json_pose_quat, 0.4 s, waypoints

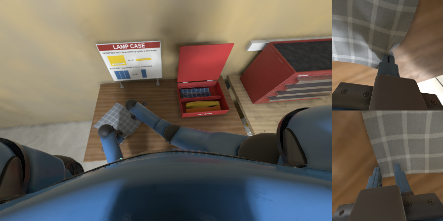R 450 167 23, 0 -1 -100, 60 80 0, 30. L 297 299 25, -1 0 -100, -64 -77 0, 2. Base. Head -6 63. Camera 93 -6 834, 45 -5 -89, -10 -99 0
{"right": {"position": [0.450, 0.167, 0.023], "rotation": [0.002, 0.317, 0.948, -0.002], "gripper": 0.030}, "left": {"position": [0.297, 0.299, 0.025], "rotation": [0.001, 0.940, -0.341, -0.003], "gripper": 0.002}, "base": [0.000, 0.000, 0.000], "head": [-0.102, 1.098]}

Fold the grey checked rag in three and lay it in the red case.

{"right": {"position": [0.450, 0.167, 0.020]}}
